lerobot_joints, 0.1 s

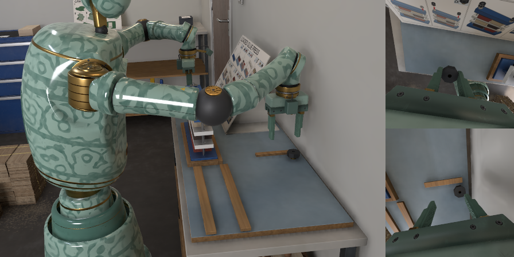R joints 97 25 -72 68 122 -126 -9, 639 -188 98, -1 0 -100, 100 6 -1, 68. L joints 113 70 -93 132 132 -112 93, 410 289 115, 0 1 -100, -10 -100 -1, 34. Torso joints 198. Base. Camera 279 -1198 572, 8 92 -39, 99 -11 -5
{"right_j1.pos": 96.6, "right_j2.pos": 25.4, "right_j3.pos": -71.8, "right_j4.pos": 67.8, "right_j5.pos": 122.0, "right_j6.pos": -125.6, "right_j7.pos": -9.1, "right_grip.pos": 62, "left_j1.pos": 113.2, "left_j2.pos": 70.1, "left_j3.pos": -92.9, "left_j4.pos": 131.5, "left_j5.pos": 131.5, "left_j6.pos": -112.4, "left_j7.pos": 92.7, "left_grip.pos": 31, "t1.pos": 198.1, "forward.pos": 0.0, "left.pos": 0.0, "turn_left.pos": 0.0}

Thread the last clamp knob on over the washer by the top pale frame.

{"right_j1.pos": 93.7, "right_j2.pos": 23.4, "right_j3.pos": -70.2, "right_j4.pos": 63.4, "right_j5.pos": 115.9, "right_j6.pos": -122.2, "right_j7.pos": -14.7, "right_grip.pos": 62, "left_j1.pos": 120.7, "left_j2.pos": 62.0, "left_j3.pos": -93.9, "left_j4.pos": 131.0, "left_j5.pos": 139.5, "left_j6.pos": -113.8, "left_j7.pos": 109.0, "left_grip.pos": 21, "t1.pos": 198.0, "forward.pos": -0.1, "left.pos": -0.1, "turn_left.pos": 0.0}
